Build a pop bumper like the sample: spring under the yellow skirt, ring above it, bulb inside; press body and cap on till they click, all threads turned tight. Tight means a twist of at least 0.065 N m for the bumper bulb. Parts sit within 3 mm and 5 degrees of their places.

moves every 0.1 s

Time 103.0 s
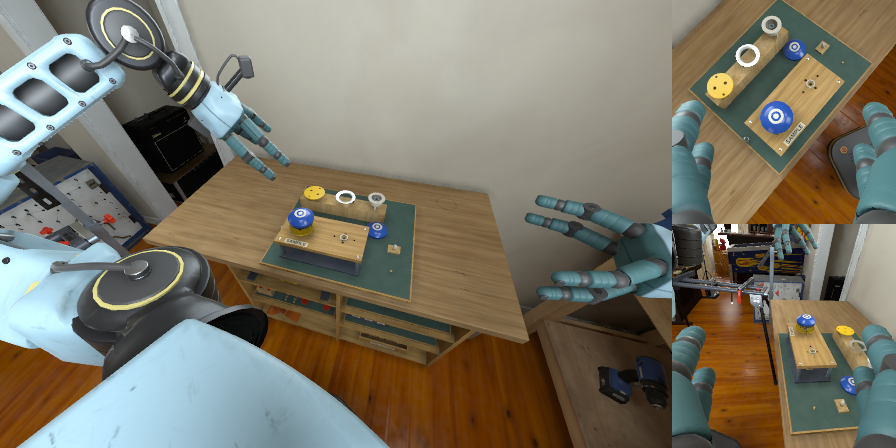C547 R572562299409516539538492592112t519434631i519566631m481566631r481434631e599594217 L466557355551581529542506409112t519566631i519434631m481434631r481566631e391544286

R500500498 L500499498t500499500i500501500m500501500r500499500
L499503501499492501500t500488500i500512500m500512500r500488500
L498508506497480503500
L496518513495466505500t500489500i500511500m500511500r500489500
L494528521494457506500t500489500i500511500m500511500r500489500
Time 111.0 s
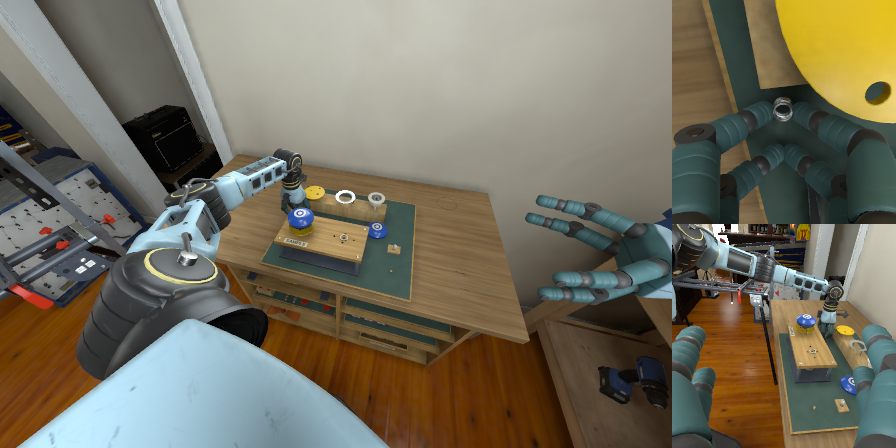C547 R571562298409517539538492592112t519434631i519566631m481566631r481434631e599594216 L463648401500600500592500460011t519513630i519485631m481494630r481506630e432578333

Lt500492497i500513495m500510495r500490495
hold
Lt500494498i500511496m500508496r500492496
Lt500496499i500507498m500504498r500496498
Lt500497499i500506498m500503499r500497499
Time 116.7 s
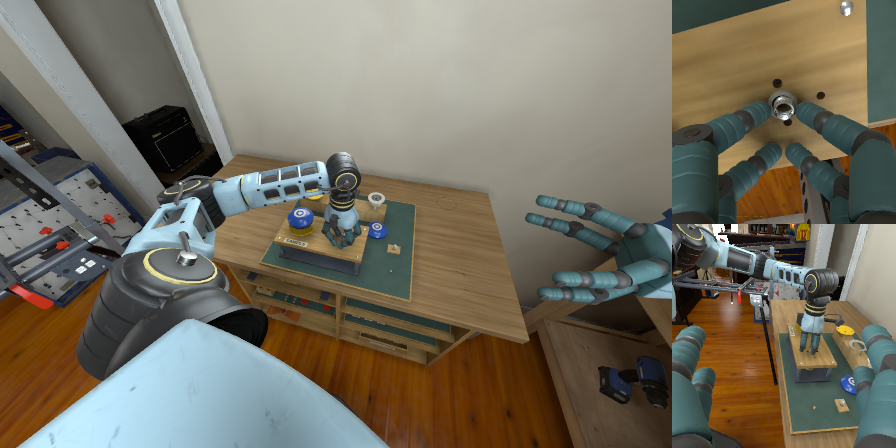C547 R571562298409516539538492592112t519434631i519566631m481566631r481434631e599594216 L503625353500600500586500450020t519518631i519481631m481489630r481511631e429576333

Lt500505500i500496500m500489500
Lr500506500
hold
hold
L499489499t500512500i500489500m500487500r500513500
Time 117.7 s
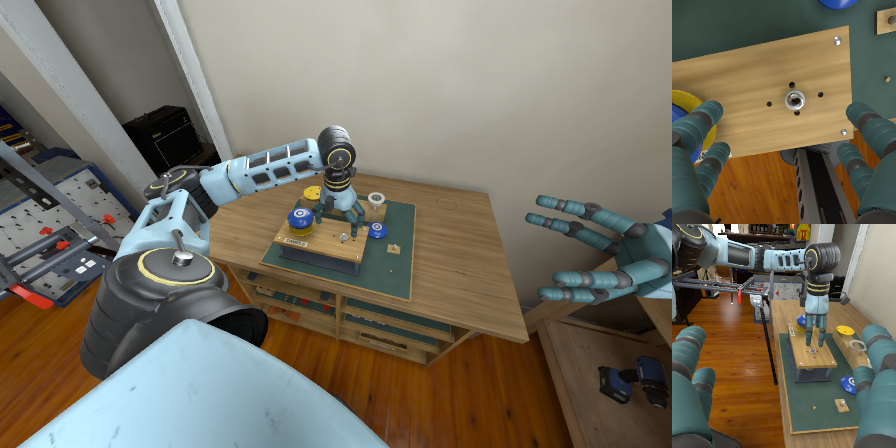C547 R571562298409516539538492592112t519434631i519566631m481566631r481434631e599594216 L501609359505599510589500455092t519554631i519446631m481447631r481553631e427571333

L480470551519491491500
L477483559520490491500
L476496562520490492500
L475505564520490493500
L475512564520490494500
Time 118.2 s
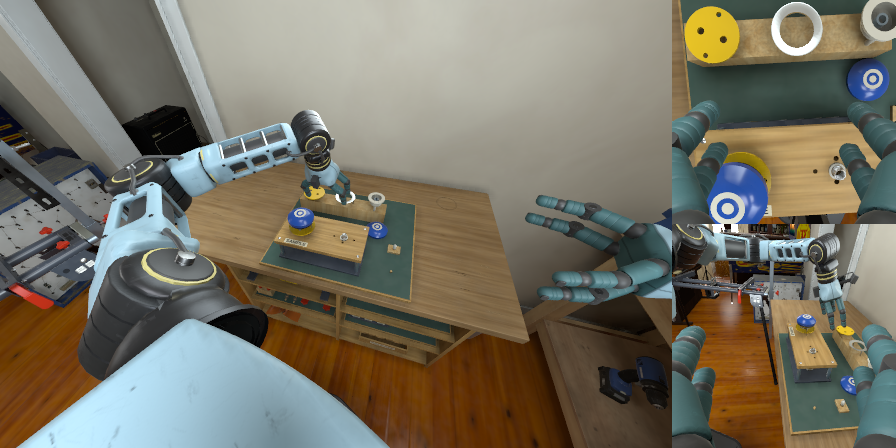C547 R571562298409516539538492592112t519434631i519566631m481566631r481434631e599594216 L493605383513592536594500467093t519555631i519445631m481446631r481554631e418564329

L476517563521491494500
L477522561521491495500
L477526560522491495500
L478530557522490496500
L479531553522490496500
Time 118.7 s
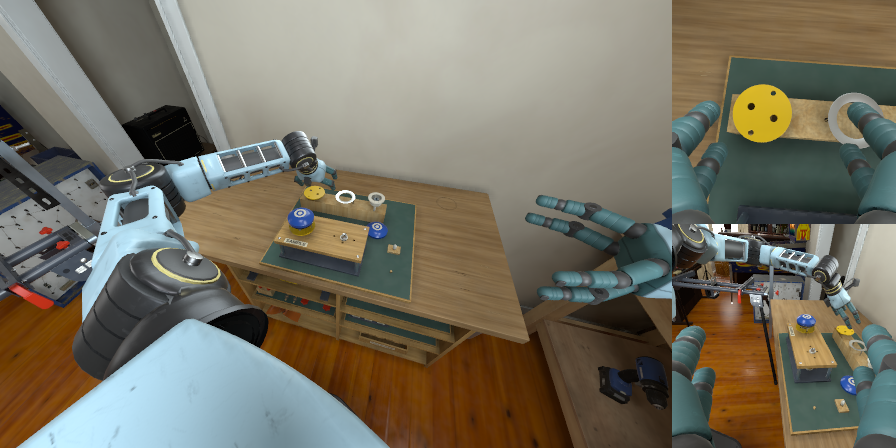C547 R571562298409517539538492592112t519434631i519566631m481566631r481434631e599594216 L484614409512578562598500480093t519555631i519445631m481446631r481554631e416565328

L484529541521491497500
L489525527518492497500
L494516514513495498500
hold
L499503500
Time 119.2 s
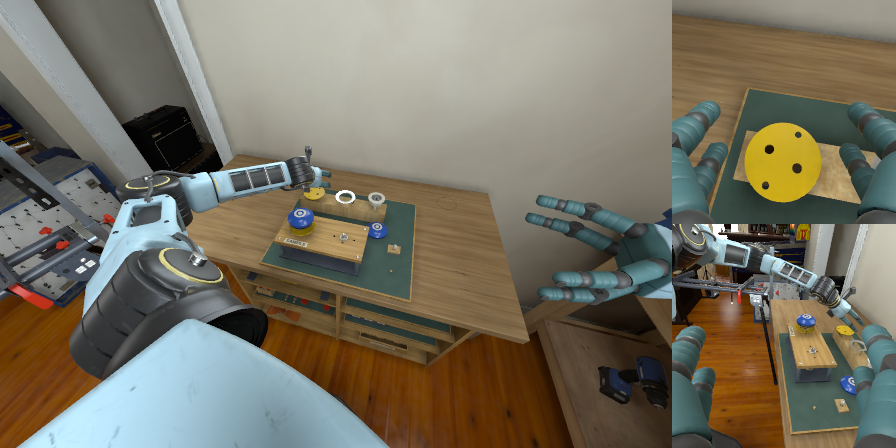C547 R571562298409517539538492592112t519434631i519566631m481566631r481434631e599594216 L480621419509564576599500489093t519555631i519445631m481446631r481554631e418570328

hold
hold
hold
L500509498500499500500
L500518498e506507502
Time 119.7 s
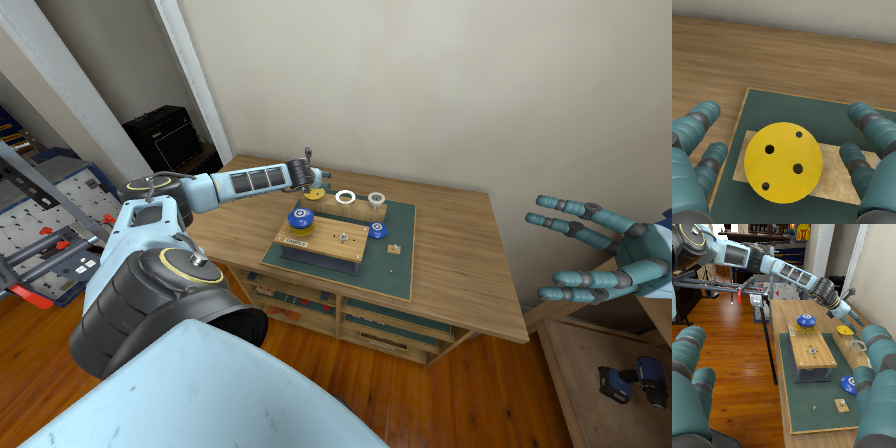C547 R571562298409517539538492592112t519434631i519566631m481566631r481434631e599594216 L480623419508564576599500489093t519555631i519445631m481446631r481554631e418570328

L500524498
L500523498
L500515498
L500508498
hold
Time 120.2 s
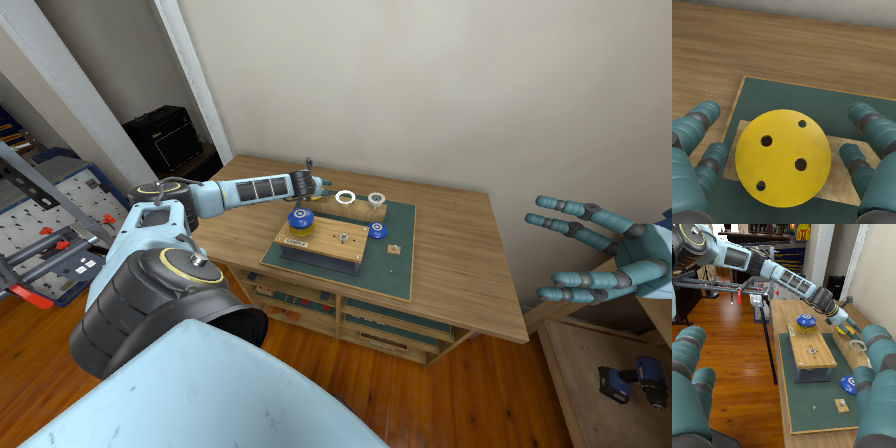C547 R571562298409517539538492592112t519434631i519566631m481566631r481434631e599594216 L480630419508564576599500490093t519555631i519445631m481446631r481554631e420573328

Lt500494500i500506500m500506500r500494500
Lt500488500i500512500m500512500r500488500
Lt500488500i500512500r500488500
Lt500498500i500503500m500502500r500497500
Lt500496500i500507500m500507500r500492500
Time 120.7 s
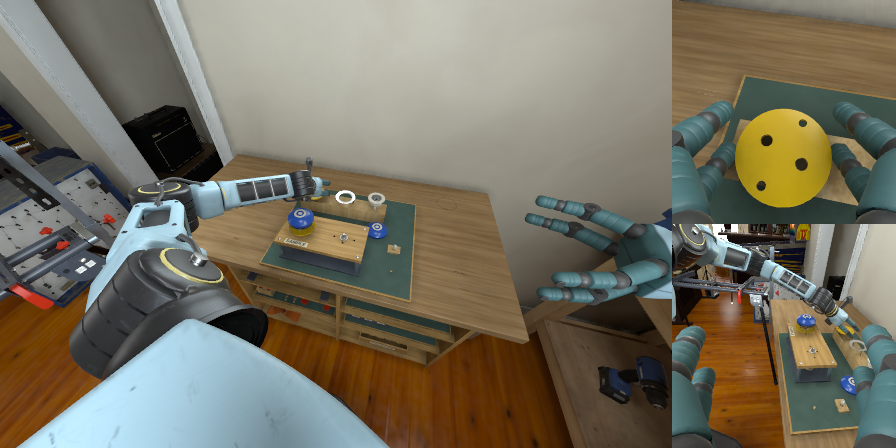C547 R571562298409517539538492592112t519434631i519566631m481566631r481434631e599594216 L480631419508564576599500490073t519545631i519455631m481453631r481546631e420574328

Lt500496500i500507500m500509500r500491500
Lt500494500i500509500m500510500r500490500
Lt500496500m500510500r500490500
hold
Lt500502500i500497500m500505500r500496500
Li500496500m500506500r500495500
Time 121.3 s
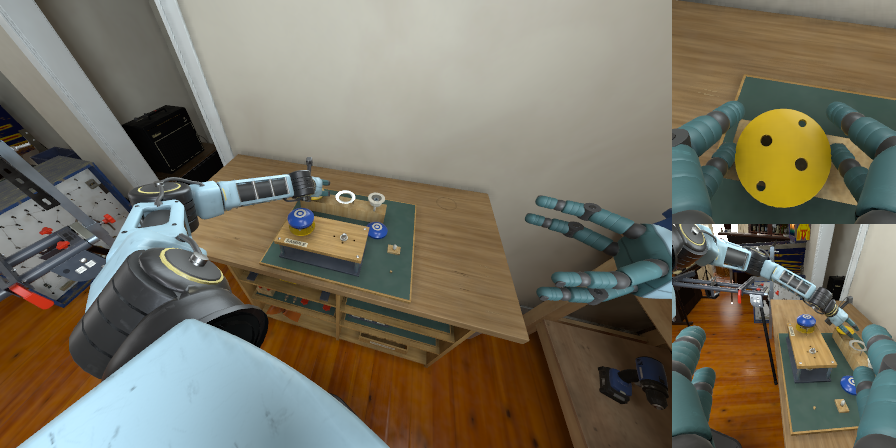C547 R571562298409517539538492592112t519434631i519566631m481566631r481434631e599594216 L480631419508564576599500490060t519539631i519463631m481455631r481545631e420574328

Lm500507500
Lr500493500
Lm500508500
Lm500509500r500492500
L500492499m500510500r500491500
L500481499r500490500
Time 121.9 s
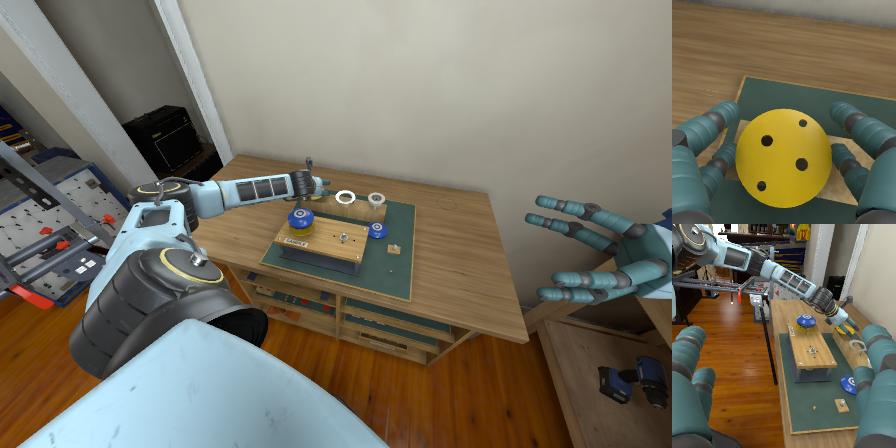C547 R571562298409517539538492592112t519434631i519566631m481566631r481434631e599594216 L480630419508564576599500490065t519541631i519460631m481455631r481545631e420573328

L500470498500501500500m500511500r500489500
L501465497500503500500m500512499
L503465491500508500500r500488500
L508470481500515500500m500513499r500487500
L512475470500521500500r500486500
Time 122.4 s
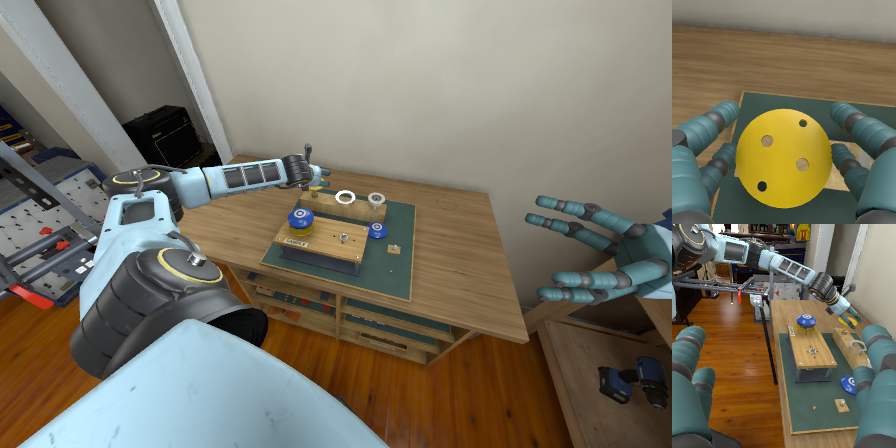C547 R571562298409516539538492592112t519434631i519566631m481566631r481434631e599594216 L481617416516564575598500480065t519541631i519460631m481456631r481545631e416566327

L517480460500524500500m500514500
L520483452500526500500r500485500
L523485446500527500500m500515500r500484500
L524487443499527500500m500516499r500484499
L525489441499527500500r500483499
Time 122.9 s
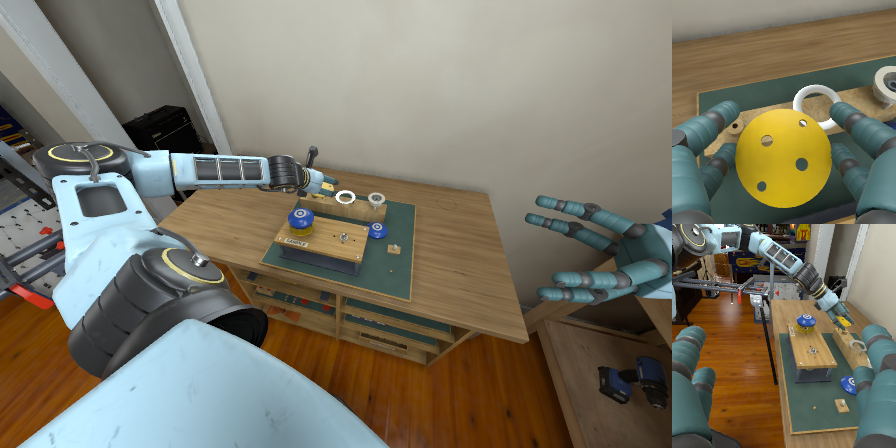C547 R571562298409516539538492592112t519434631i519566631m481566631r481434631e599594216 L490611397540564566585501447065t519541631i519460631m481456631r481544631e408552321

L525490440499527500500m500517499
L525491440499527500500m500518499r500482499
L525493441499527500500r500481499
L525494442499527500500m500519499r500481498
L524496444500527500500m500520499r500480498
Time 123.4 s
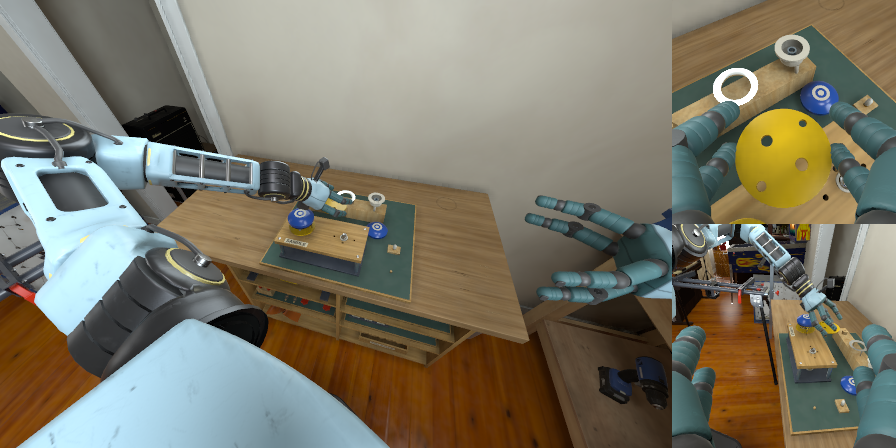C547 R571562298409516539538492592112t519434631i519566631m481566631r481434631e599594217 L501608374560565546560501420065t519541631i519460631m481456631r481544631e406541316

L522498448500527500500
L518501455499526500500m500521499r500479498e515469503
L511503469500522499500m500522499e539443509
L509504478500518499500r500478498e554437513
L508504486m500523498e549451513
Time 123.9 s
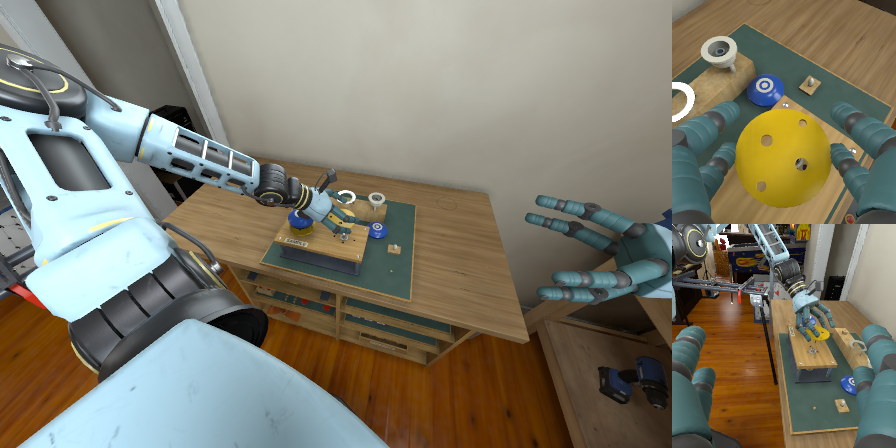C547 R572562299409517539538492592112t519434631i519566631m481566631r481434631e599594217 L506608360572565527534501406065t519541631i519459631m481456631r481544631e414524317

L508503489499507500500m500524498r500477498e532474510
Le515490505
L500500497m500525497r500476497
hold
Lm500526497r500475497
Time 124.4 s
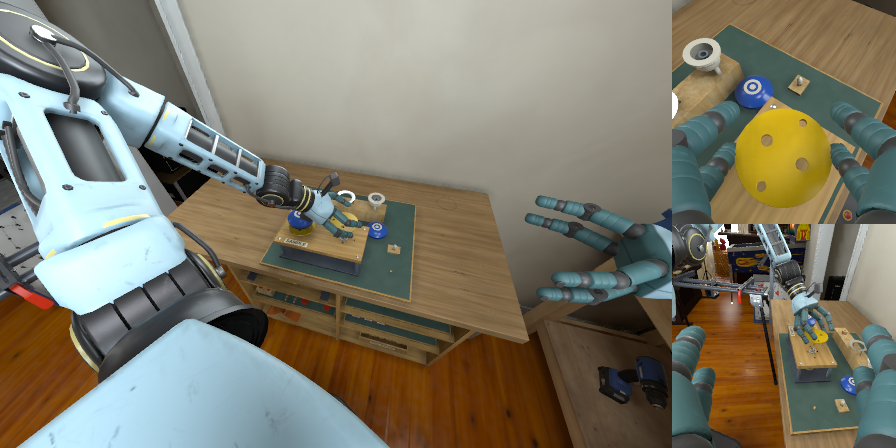C547 R571562298409517539538492592112t519434631i519566631m481566631r481434631e599594216 L507609358573565523530500405065t519541631i519459631m481456631r481544631e421518319

Lm500526497
Lm500527497r500474497
L500503498500501500500
L500506498m500528496r500473496
L500511498r500472496
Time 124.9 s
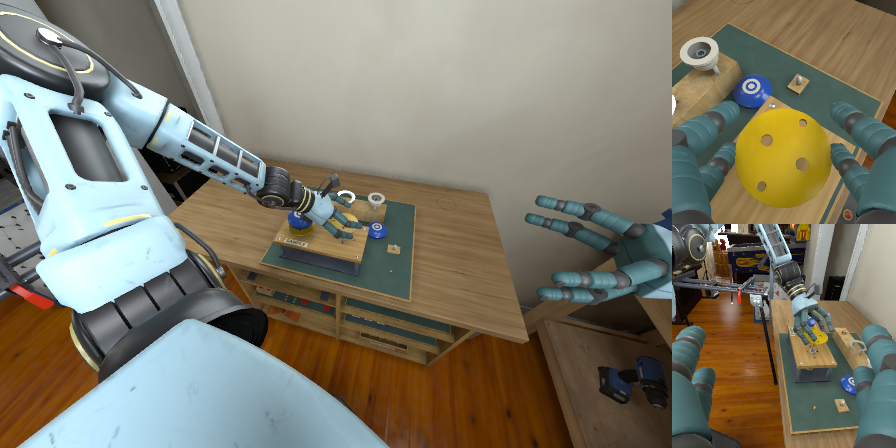C547 R571562298409516539538492592112t519434631i519566631m481566631r481434631e599594216 L507610358573565522529500404065t519541631i519459631m481456631r481544631e421519319

L500514499
L499516499m500522497r500478497
L499517499m500491502r500508502
L499518498m500481503r500519503
L500517498m500480503r500520503
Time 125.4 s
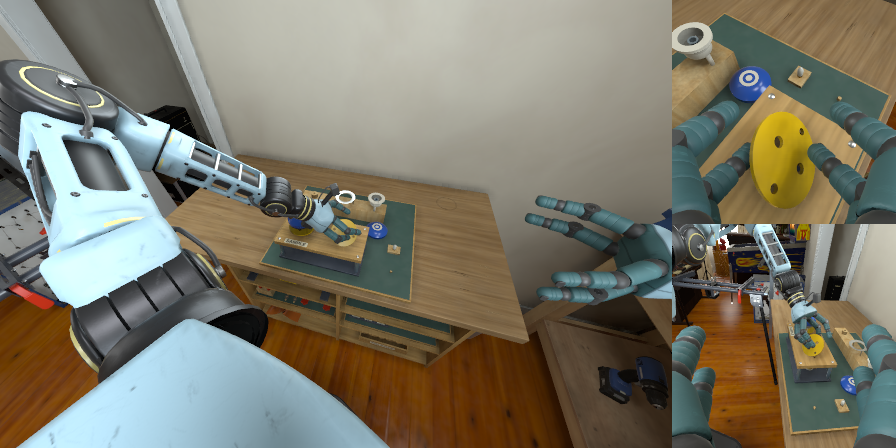C547 R571562298409517539538492592112t519434631i519566631m481566631r481434631e599594216 L507617358573565522529500404066t519541631i519459631m481469631r481531631e415530321

L500516498m500487501r500513501
L501513498m500493500r500507500
hold
L500504498
hold
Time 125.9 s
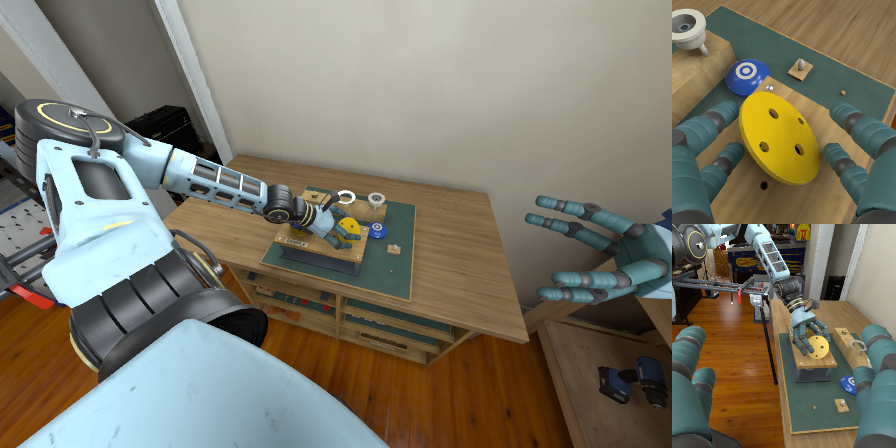C547 R571562298409517539538492592112t519434631i519566631m481566631r481434631e599594216 L507622358573565522529500404066t519541631i519459631m481459631r481541631e411539322

hold
hold
hold
Lt500512500i500488500m500488500r500512500
Lt500514500i500486500m500486500r500514500
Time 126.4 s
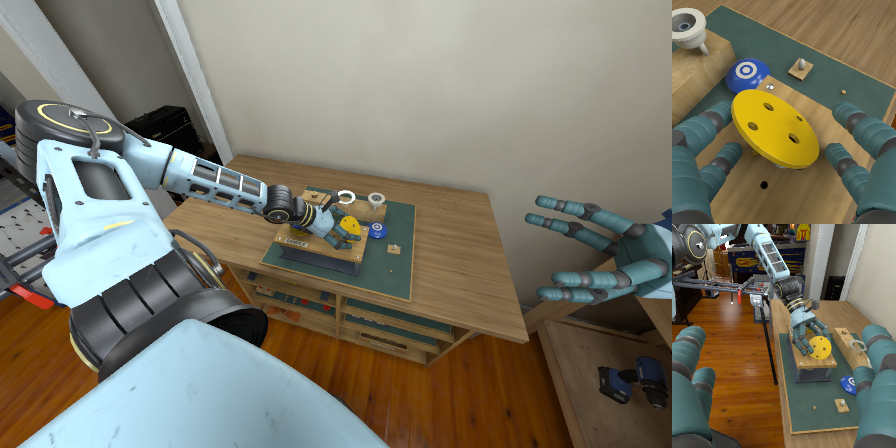C547 R571562298409516539538492592112t519434631i519566631m481566631r481434631e599594216 L507622358573565522529500404076t519547631i519455632m481455632r481545631e411539322

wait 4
Lr500501500
hold
hold
hold
Le497507499
Le494513497
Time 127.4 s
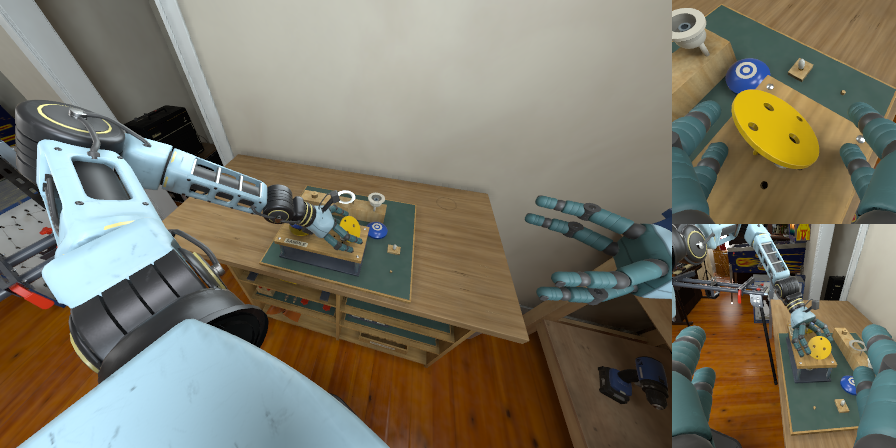C547 R571562298409516539538492592112t519434631i519566631m481566631r481434631e599594216 L507622358573565522529500404093t519555631i519446631m481446631r481555631e411540322

Le490518495
Le489519494
L500499498500501499500e490520494
Le492517495
Le493518495
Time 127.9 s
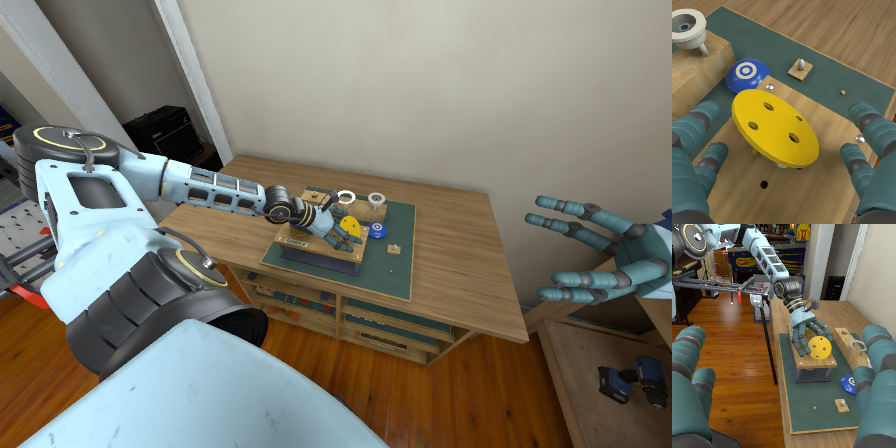C547 R572562298409516539538492592112t519434631i519566631m481566631r481434631e599594216 L507622358573564522529500404093t519555631i519446631m481446631r481555631e407546319

hold
L502499499500502503500
L504498500500505508500
L507496501499509513500
L509495501499513516500
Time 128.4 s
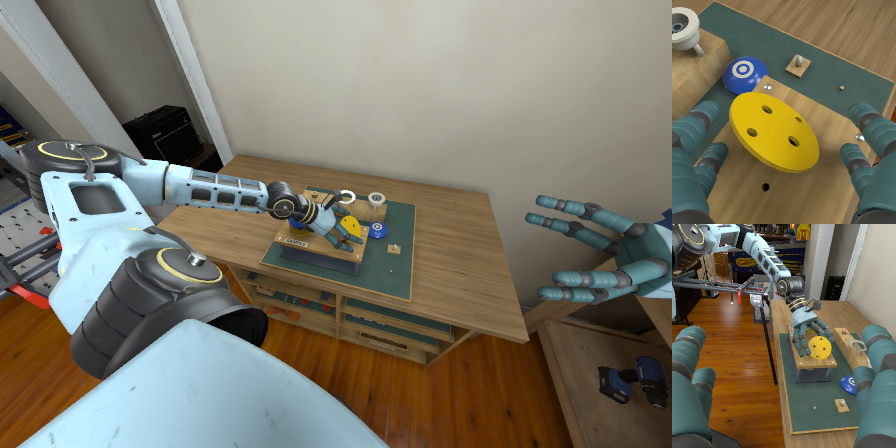C547 R572562298409517539538492592112t519434631i519566631m481566631r481434631e599594217 L508621358570569518524501403093t519555631i519446631m481446631r481555631e407550319

L510495501499515519500
L509495500499516520500
L509496500500516521500
L508496499501516521500e527526521
L507497499502516521500
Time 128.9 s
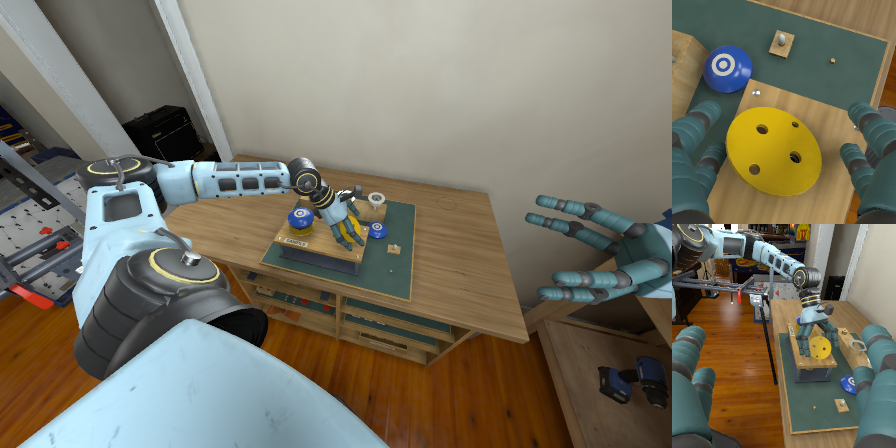C547 R571562298409517539538492592112t519434631i519566631m481566631r481434631e599594216 L512620359551586504502504400093t519555631i519446631m481446631r481555631e414561326

L507497499503516520500
L507499498504516520500
L506499498505516520500
L505500497506516520500
L504500496507516520500
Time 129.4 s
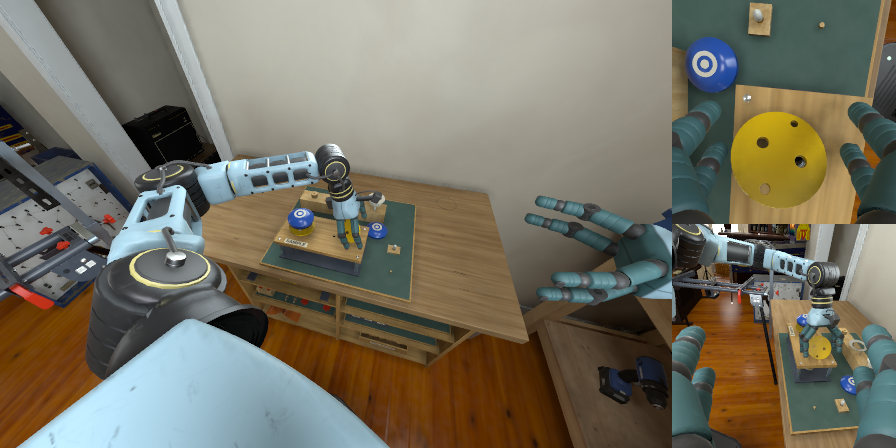C547 R571562298409517539538492592112t519434631i519566631m481566631r481434631e599594216 L513621358527596501478507403093t519555631i519446631m481446631r481555631e426568333

L504500496508516520500
L503501496508515520500
L503501496508514518500
L501501496507512515500
L501500497506509510500
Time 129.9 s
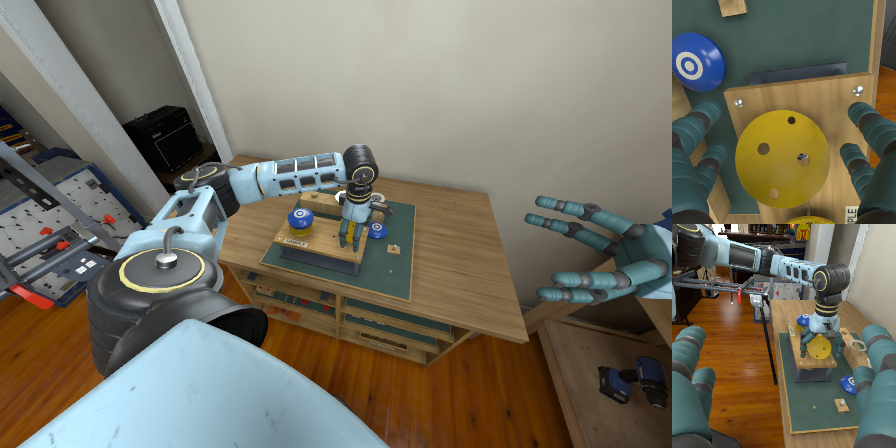C547 R571562298409517539538492592112t519434631i519566631m481566631r481434631e599594216 L514621358504600507458508409093t519555631i519446631m481446631r481555631e438572337

hold
hold
hold
L499500499
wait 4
L499500499
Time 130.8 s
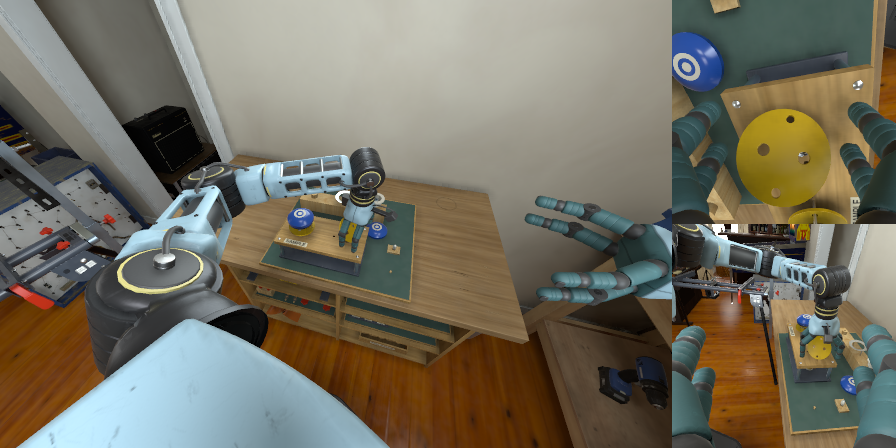C547 R571562298409516539538492592112t519434631i519566631m481566631r481434631e599594216 L514622357498599511452509412093t519555631i519446631m481446631r481555631e440572338

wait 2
L499500499
Lt500494500i500505500m500505500r500495500
L499500499t500488500i500511500m500511500r500488500
Li500511500m500511500
Lt500498500i500501500m500501500r500499500
Lt500497500i500506500m500506500r500494500
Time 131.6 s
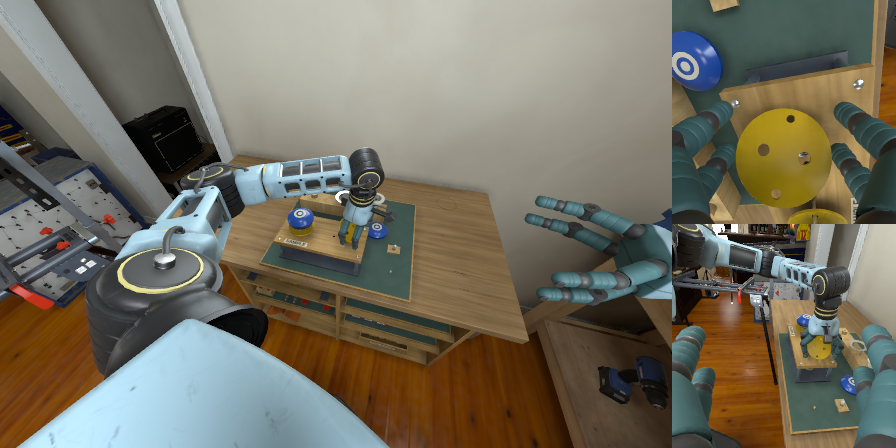C547 R571562298409516539538492592112t519434631i519566631m481566631r481434631e599594216 L514622357498599511452509412074t519545631i519455631m481454631r481546631e440572338

L499499499t500494500i500511500m500511500r500489500
Lt500490500i500515500m500516500r500484500
hold
hold
Lt500504500i500493500m500504500r500496500
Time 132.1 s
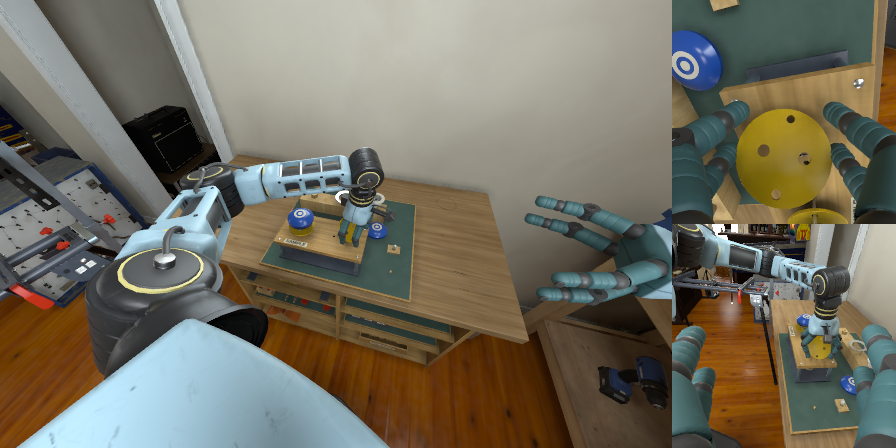C547 R571562298409516539538492592112t519434631i519566631m481566631r481434631e599594216 L514622357498599511452509412052t519536631i519467631m481456631r481545631e439572338

Lm500505500r500495500
hold
Lm500507499r500493499
Lr500492499
Lm500508499
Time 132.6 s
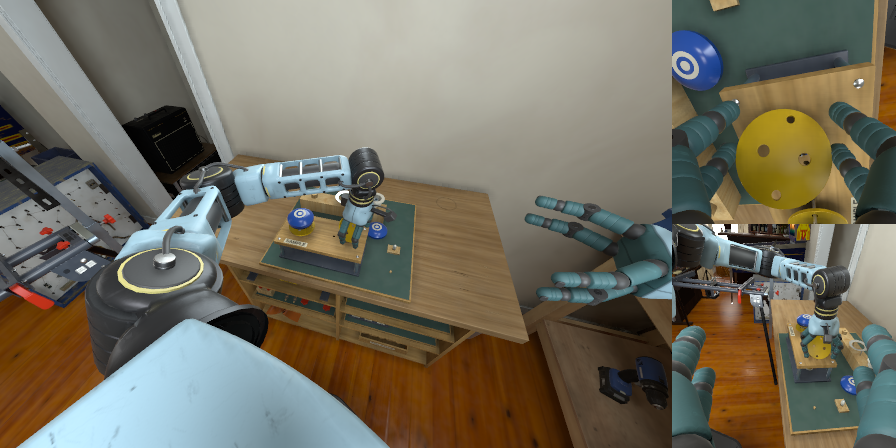C547 R571562298409516539538492592112t519434631i519566631m481566631r481434631e599594216 L514622357498599511452509412065t519541631i519459632m481455631r481545631e439572338

Lm500509500r500491500
L500496499m500510500r500490500
L499489499m500511500
L498480501r500489500
L495471504m500512500r500488500
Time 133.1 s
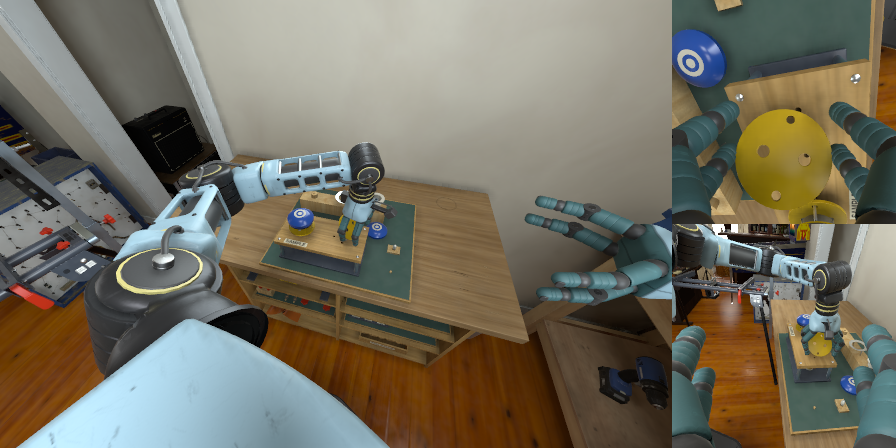C547 R571562298409516539538492592112t519434631i519566631m481566631r481434631e599594216 L513618358498599511452509412065t519541631i519459632m481455631r481545631e439571338

L492466506m500513500
L492465507r500487500
L492472506m500514500r500486500
L495482504r500485500
Lm500515500
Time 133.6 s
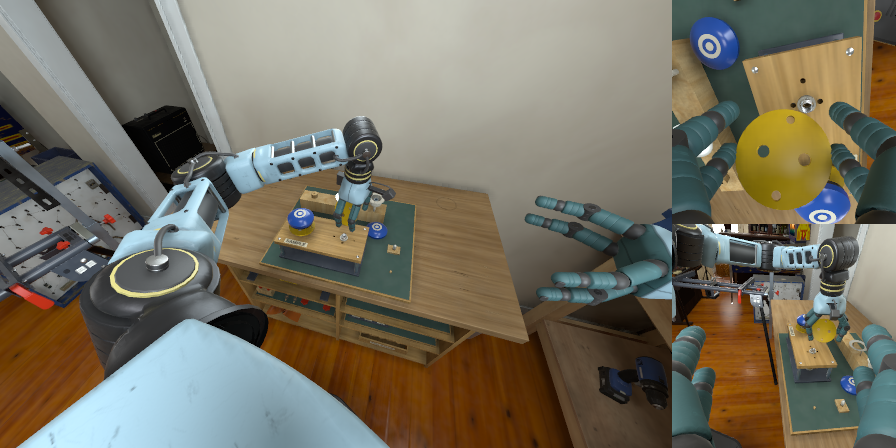C547 R571562298409516539538492592112t519434631i519566631m481566631r481434631e599594216 L511607361498599511452509412065t519541631i519459632m481455631r481544631e438567338

Lm500516500r500484500
Lm500517500
Lr500483500
Lm500518499r500482499
L499498497498498496500
L498498496495495491500m500519499r500481499
L497498495492493486500r500480499
